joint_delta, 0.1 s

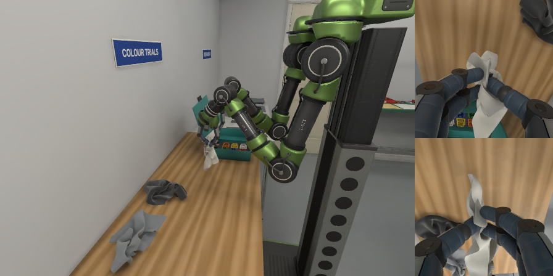R joints -19 6 135 -5 -100 -160, 456 -75 1112, 0 18 -98, -100 -1 0, 0, tips 0 -9 145, 12 4 147, -12 3 147. L joints -17 5 136 -4 -99 -161, 455 91 1111, 0 -18 -98, 100 1 0, 0, tips 0 11 145, 12 -8 146, -12 -5 146. Torso joints 719. Base. Camera 276 944 1494, 20 -90 -38, -98 -21 0

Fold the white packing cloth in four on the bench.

R504500501503499497500t500521489i500483491m500484492 L505499503504499496499t500479489i500516493m500517491 B500500500
